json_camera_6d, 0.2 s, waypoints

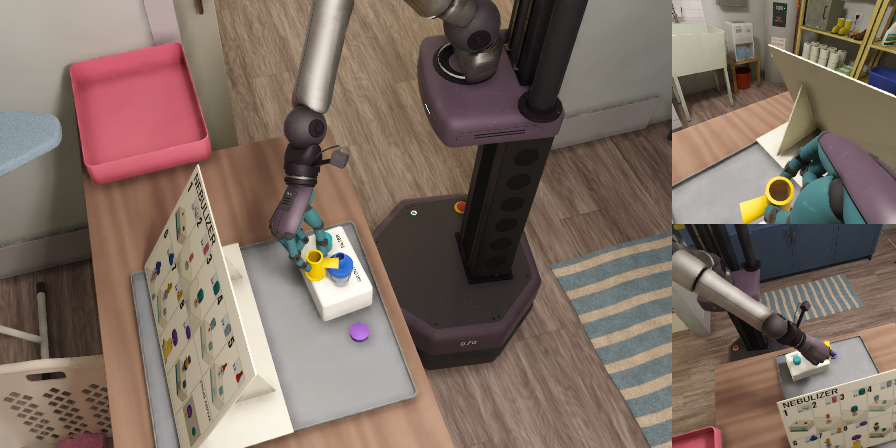R -40 62 1360, 39 78 49, -67 60 -44, 14, tips 17 27 124, 15 67 125, 6 45 62, -10 43 56, -22 41 51. Base. Camera 1345, -1 -59 -81
{"arm": {"position": [-0.040, 0.062, 1.360], "rotation": [0.638, 0.153, -0.755, -0.666, 0.602, -0.441], "gripper": 0.014, "thumb": [0.017, 0.027, 0.124], "index": [0.015, 0.067, 0.125], "middle": [0.006, 0.045, 0.062], "ring": [-0.010, 0.043, 0.056], "little": [-0.022, 0.041, 0.051]}, "base": [0.000, 0.000, 0.000]}

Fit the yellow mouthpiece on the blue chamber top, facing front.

{"arm": {"position": [-0.040, 0.033, 1.363], "rotation": [0.742, 0.022, -0.670, -0.489, 0.702, -0.518], "gripper": 0.000, "thumb": [0.018, 0.042, 0.120], "index": [0.017, 0.053, 0.121], "middle": [0.006, 0.045, 0.062], "ring": [-0.010, 0.043, 0.056], "little": [-0.021, 0.041, 0.051]}, "base": [0.001, 0.000, 0.000]}
